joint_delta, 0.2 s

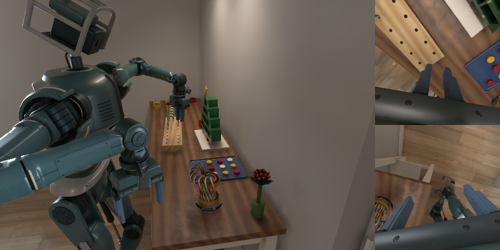R joints 113 90 -109 134 -87 92 -86, 301 -344 240, 0 0 -100, -77 -64 0, 96. L joints 115 86 -122 123 -92 84 -97, 336 375 191, -2 0 -100, 72 -69 -1, 23. Torso joints 476. Base. Camera 458 -819 679, -6 91 -40, 100 6 -3

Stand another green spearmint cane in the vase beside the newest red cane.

R500499500500500500500500 L498599528455480550228500
